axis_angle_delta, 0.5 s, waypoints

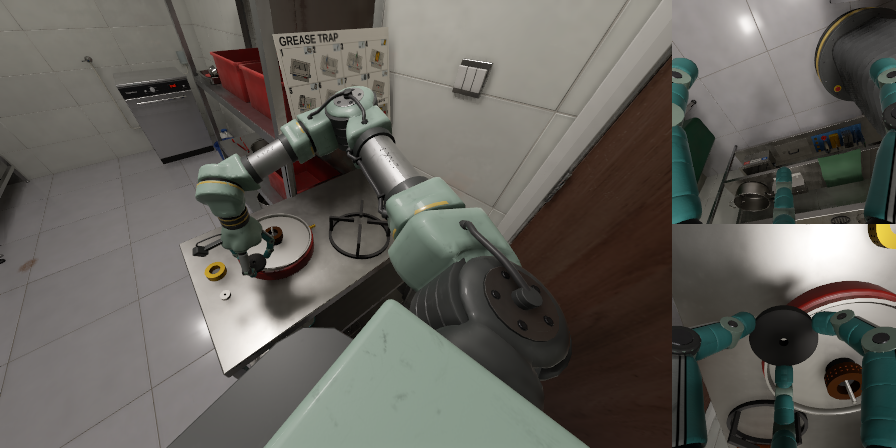R 479 -166 112, 0 0 -100, 80 -59 1, 54, tips 0 -35 146, 30 17 147, -30 17 147. L 404 331 271, 0 0 -100, 0 -100 0, 142, tips 0 82 147, 71 -41 147, -71 -41 147. Base. Head -47 45. Camera 82 -58 598, 49 -52 -70, -73 -69 0

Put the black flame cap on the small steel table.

right position: -5.7 7.8 -7.4; rotation: 0.91 0.38 0.14 0.3; gripper: 3.9; thumb: 0.0 1.3 -0.4; index: -1.7 -0.9 -0.6; middle: 1.6 -1.1 -0.6
left position: 0.0 0.0 0.0; rotation: 0.31 -0.95 -0.02 0.1
base: 0.0 0.0 0.0
head: 0.1 0.0
